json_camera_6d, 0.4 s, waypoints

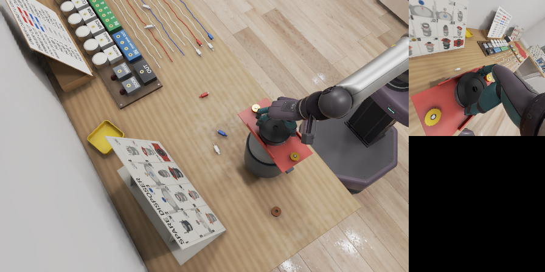R 220 -27 1040, 4 41 91, -90 -37 21, 93, tips 15 -6 124, 24 101 125, 7 102 126, -10 43 56, -22 42 51. Base. Camera 1207, -5 -41 -91
{"arm": {"position": [0.220, -0.027, 1.040], "rotation": [-0.423, 0.835, -0.352, -0.905, -0.371, 0.210], "gripper": 0.093, "thumb": [0.015, -0.006, 0.124], "index": [0.024, 0.101, 0.125], "middle": [0.007, 0.102, 0.126], "ring": [-0.010, 0.043, 0.056], "little": [-0.022, 0.042, 0.051]}, "base": [0.000, 0.000, 0.000]}

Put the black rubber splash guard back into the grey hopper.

{"arm": {"position": [0.221, -0.023, 1.048], "rotation": [-0.423, 0.835, -0.353, -0.905, -0.370, 0.209], "gripper": 0.078, "thumb": [0.016, 0.015, 0.126], "index": [0.022, 0.088, 0.127], "middle": [0.006, 0.092, 0.126], "ring": [-0.010, 0.042, 0.056], "little": [-0.021, 0.041, 0.051]}, "base": [0.000, 0.000, 0.000]}
